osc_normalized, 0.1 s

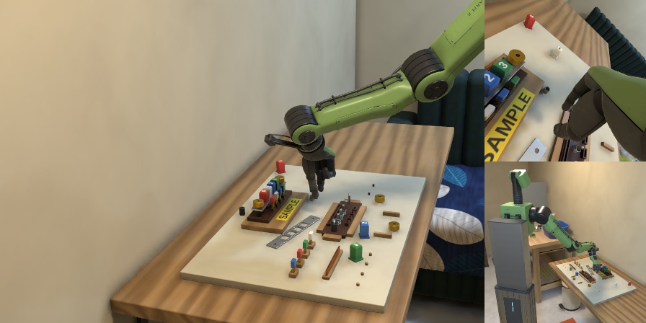R 365 -522 898, -6 6 -100, -76 -65 1, 15, tips 15 26 125, 15 67 126, 7 44 75, -10 40 66. Base. Camera 1111 681 1491, -39 -86 -34, -90 43 -5

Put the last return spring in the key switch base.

[-0.029, -0.076, -0.005, -0.015, -0.007, 0.156, 0.70, 0.000, 0.000, 0.000, 0.000, 0.000, 0.000, 0.000, 0.000, 0.000, 0.000, 0.000, 0.000, 0.000, 0.000, 0.000]
